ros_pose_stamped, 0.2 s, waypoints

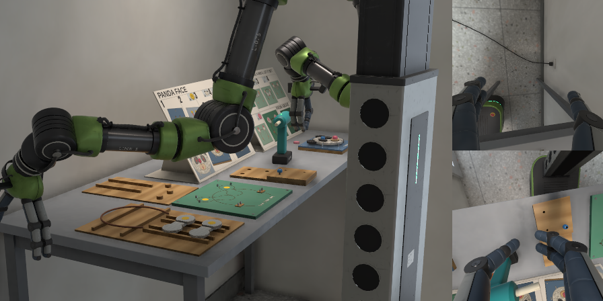R 275 -328 149, -8 5 -100, -4 100 6, 24, tips 0 -21 145, 12 20 147, -12 20 147. L 391 647 67, 12 12 -99, 99 -1 12, 126, tips 0 75 145, 12 -74 147, -12 -74 147. Base. Camera -563 1332 495, 55 -81 -23, -83 -56 0
right_pose: {position: {x: 0.2747, y: -0.3278, z: 0.1490}, orientation: {x: 0.022, y: -0.999, z: -0.028, w: 0.038}}
right_gripper: {position: 0.0241}
right_thumb: {thumb_x: 0.0000, thumb_y: -0.0213, thumb_z: 0.1452}
right_index: {index_x: 0.0115, index_y: 0.0200, index_z: 0.1471}
right_middle: {middle_x: -0.0115, middle_y: 0.0199, middle_z: 0.1469}
left_pose: {position: {x: 0.3907, y: 0.6467, z: 0.0666}, orientation: {x: -0.707, y: -0.702, z: -0.085, w: 0.001}}
left_gripper: {position: 0.1261}
left_thumb: {thumb_x: 0.0000, thumb_y: 0.0752, thumb_z: 0.1454}
left_index: {index_x: 0.0115, index_y: -0.0741, index_z: 0.1465}
left_middle: {middle_x: -0.0115, middle_y: -0.0741, middle_z: 0.1465}
base: {forward: 0.0000, left: 0.0000, turn_left: 0.000}

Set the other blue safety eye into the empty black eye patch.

right_pose: {position: {x: 0.2746, y: -0.2646, z: 0.1279}, orientation: {x: 0.058, y: -0.997, z: -0.035, w: 0.034}}
right_gripper: {position: 0.0238}
right_index: {index_x: 0.0115, index_y: 0.0205, index_z: 0.1471}
right_middle: {middle_x: -0.0115, middle_y: 0.0204, middle_z: 0.1469}
left_pose: {position: {x: 0.3907, y: 0.6464, z: 0.0668}, orientation: {x: -0.707, y: -0.702, z: -0.086, w: 0.001}}
base: {forward: -0.0001, left: -0.0002, turn_left: 0.000}
